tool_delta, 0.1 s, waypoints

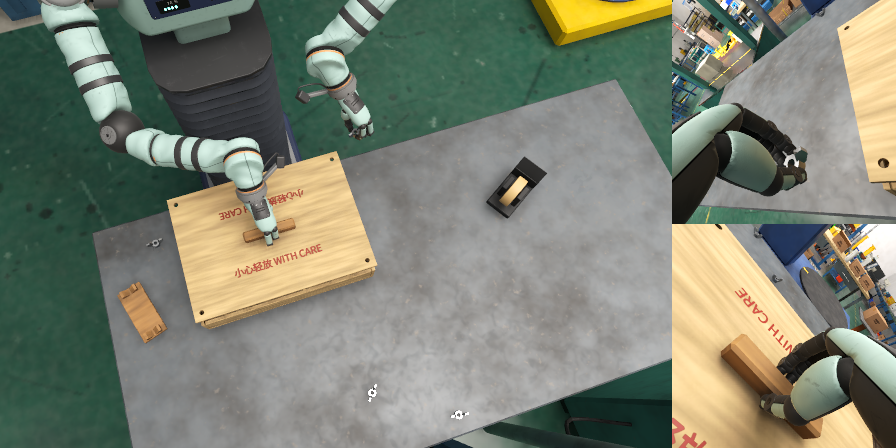R -140 1103 344, -3 100 -3, 33 -2 -94, 17, tips 13 25 104, 18 54 105, 3 54 105. L 54 1037 561, 0 100 0, -78 0 63, 10, tips 13 -28 105, 18 -51 105, 4 -50 105. Base. Camera 2091, 1 95 31, 100 -1 0

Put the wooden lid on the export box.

R501500506501499501484t502522492i499487495m501492497 L500500500500500500490t502482493i498512496m500505498 B500500500
